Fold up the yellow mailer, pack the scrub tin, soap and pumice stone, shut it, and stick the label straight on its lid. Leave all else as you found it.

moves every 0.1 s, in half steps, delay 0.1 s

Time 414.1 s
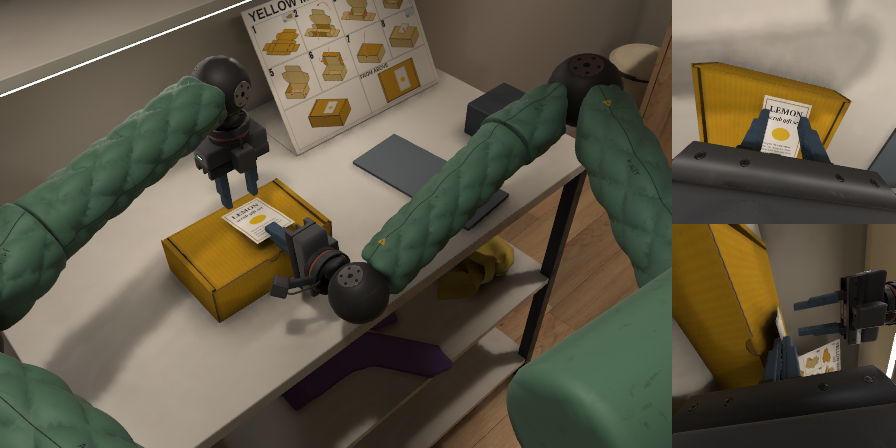C544 R466689441436514575491401510000e596649475 L452686456500600500576500565040e395637344

L500540498
L500532498
L502526498
L502518500
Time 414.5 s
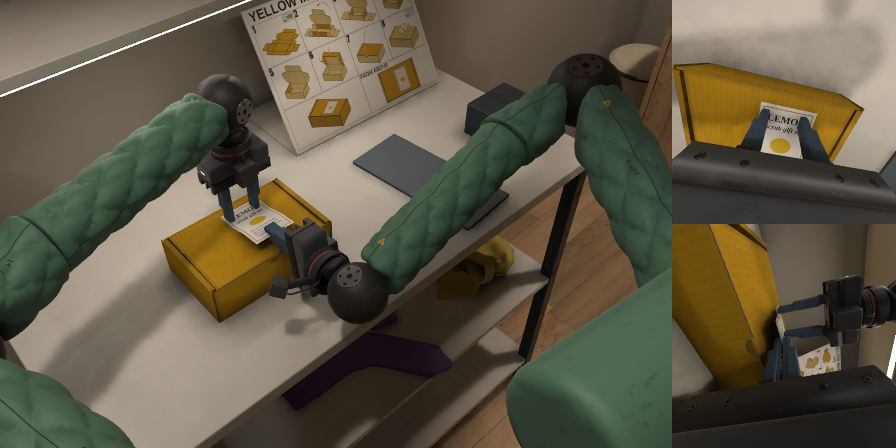C544 R465689441436514575491401510000e596649475 L452694456500600500576500565040e394641344

hold
R500498498500500500512
hold
hold
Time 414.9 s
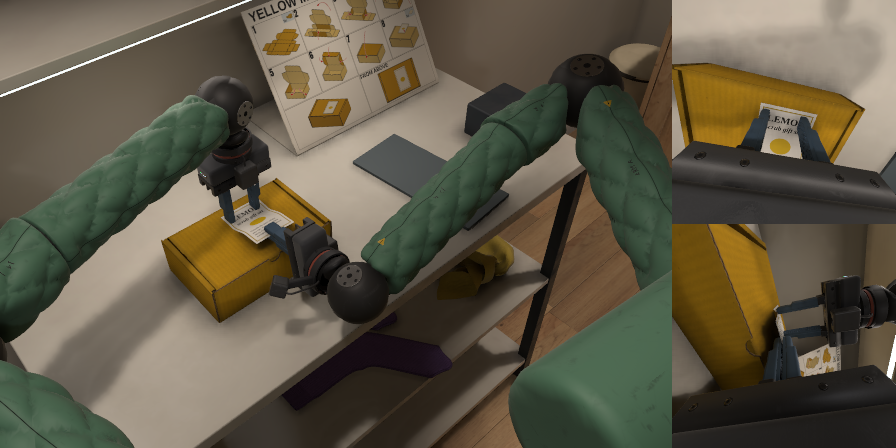C544 R465689441436514575491401510000e596649475 L452694456500600500576500565040e394641344

hold
hold
hold
hold
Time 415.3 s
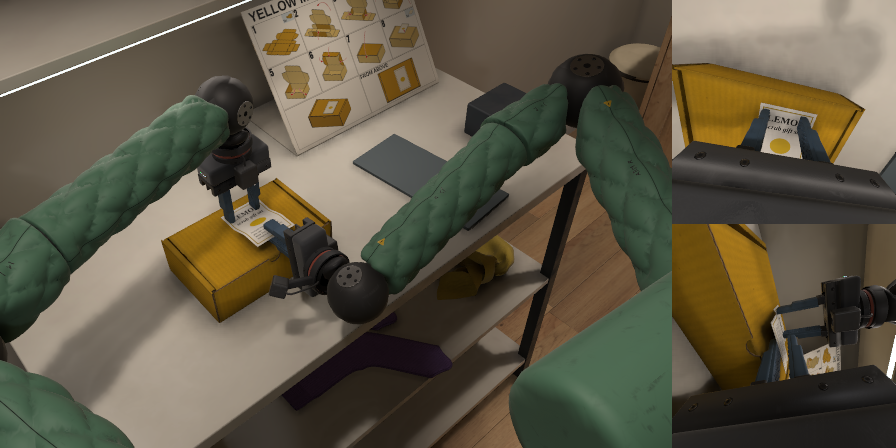C544 R465689441436514576491401510012e596649475 L452694456500600500576500565040e394642344

L502514498
R503496497
R509496492
R513496485
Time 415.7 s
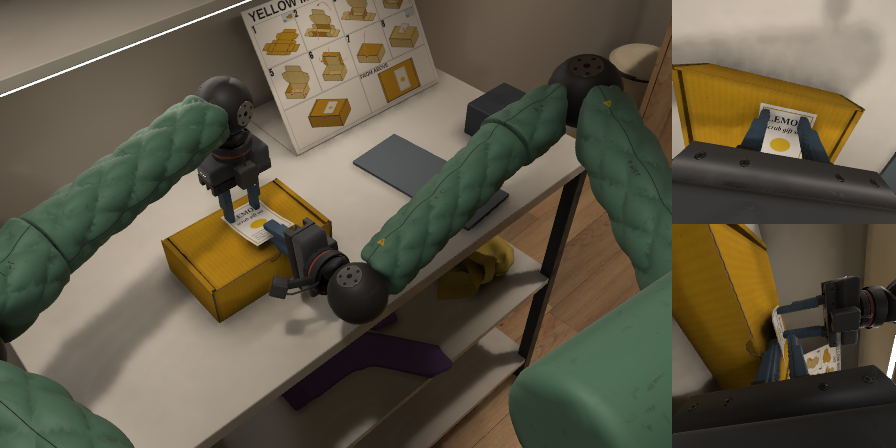C544 R466689441436514575491401510012e596649475 L452694456500600500576500565040e394642344

R519498475
R529498471
R540494485e525500501
R548486506e554490503 L502512498
